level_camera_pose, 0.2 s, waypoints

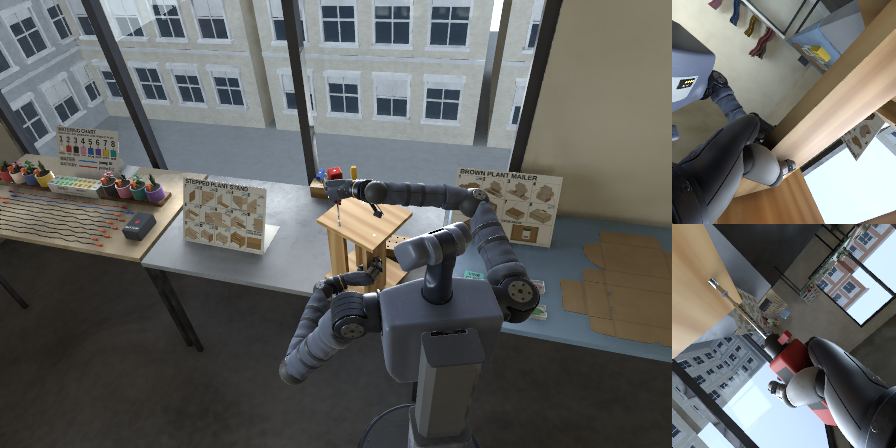R -83 922 1235, -25 10 96, -92 27 -27, 0, tips 23 33 125, 21 47 113, 5 33 94, -8 32 94, -27 43 104. L 51 1224 1126, 56 -25 79, -82 -1 57, 11, tips 15 -32 124, 21 -59 125, 3 -59 125, -13 -58 121, -28 -56 108. Base. Camera 2225, -5 67 74, 100 8 0
R479731559475510596408527473000t500500500i500500500m500500500r500500500l500500500 L513806531556475579418499557011t500500500i500500500m500500500r500500500l500500500 B500500500

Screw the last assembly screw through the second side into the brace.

R479733558476511596408528474000t497520495i499485491m501493483r502494491l510493495 L513806531555475580418500557000t507448463i498527486m501511496r502504498l500502499
